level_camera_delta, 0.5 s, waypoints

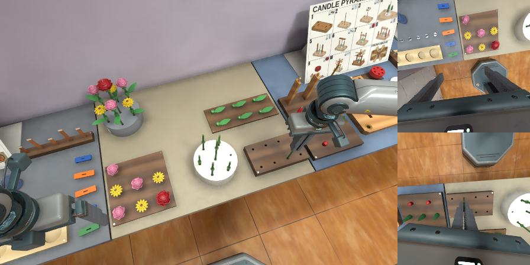R 291 674 318, 0 100 0, -100 0 -9, 5. L -294 548 61, 0 100 0, 96 0 29, 128. Base. Camera 793, -2 88 48, 100 2 0

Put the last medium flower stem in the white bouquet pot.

R490452500500500500495 L500500500500500500500 B500500500
